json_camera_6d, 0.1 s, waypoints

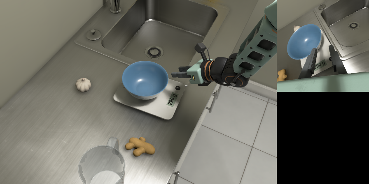R 125 -68 1031, -68 -3 73, 65 -48 59, 32. Camera 875, 0 -61 -79
{"arm": {"position": [0.125, -0.068, 1.031], "rotation": [-0.336, -0.877, -0.344, 0.652, -0.480, 0.587], "gripper": 0.032}}

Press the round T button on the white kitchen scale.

{"arm": {"position": [0.134, -0.042, 1.066], "rotation": [-0.456, -0.778, -0.432, 0.591, -0.627, 0.507], "gripper": 0.032}}
